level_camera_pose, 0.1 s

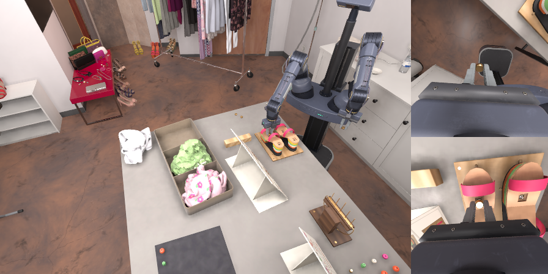R 355 1155 1148, 0 100 0, 95 0 30, 19. L 767 1036 1050, 0 100 0, -73 0 68, 18. Base. Camera 1241, -5 71 70, 100 7 0
R589789537500600500595500530019 L692759512500600500427500568018 B500500500

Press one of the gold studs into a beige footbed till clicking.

R589791537500600500595500530000 L692759512500600500427500568000
